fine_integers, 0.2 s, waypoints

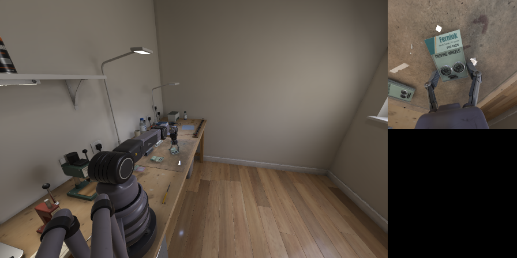R 416 469 20, 0 0 -100, 100 -1 0, 60. Camera 31 -422 605, 51 78 -37, 84 -55 0
41611,46901,2044,-22339,-22033,18,5975

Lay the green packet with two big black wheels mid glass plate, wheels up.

41587,46890,1945,-22314,-22037,22,7185
